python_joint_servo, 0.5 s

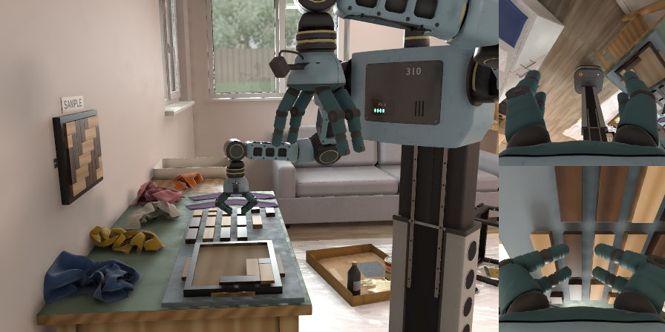R joints -34 21 44 110 38 -95 10, 210 -516 52, 1 1 -100, 78 -63 0, 29, tips 19 -22 109, 19 23 108, -19 22 109, -19 -22 109. L joints 104 19 -87 63 -82 102 -45, 560 108 396, 0 0 -100, 0 -100 0, 112, tips 19 66 131, 19 -66 131, -19 -66 131, -19 66 131. Torso joints 816. Camera 1074 537 491, -65 -74 -20, -75 66 -2
right.servo_j([-0.589, 0.370, 0.776, 1.928, 0.668, -1.666, 0.174])
right.gripper.move(0.029)
right.move_thumb(0.019, -0.022, 0.109)
right.move_index(0.019, 0.023, 0.108)
right.move_middle(-0.019, 0.022, 0.109)
right.move_ring(-0.019, -0.022, 0.109)
left.servo_j([1.809, 0.338, -1.520, 1.106, -1.424, 1.787, -0.780])
left.gripper.move(0.112)
left.move_thumb(0.019, 0.066, 0.131)
left.move_index(0.019, -0.066, 0.131)
left.move_middle(-0.019, -0.066, 0.131)
left.move_ring(-0.019, 0.066, 0.131)
torso.move(0.816)

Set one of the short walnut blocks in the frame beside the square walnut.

right.servo_j([-0.897, 0.153, 1.053, 1.936, 0.817, -1.512, -0.163])
right.gripper.move(0.028)
right.move_thumb(0.019, -0.022, 0.108)
right.move_middle(-0.019, 0.022, 0.108)
left.servo_j([1.808, 0.335, -1.521, 1.100, -1.425, 1.786, -0.783])
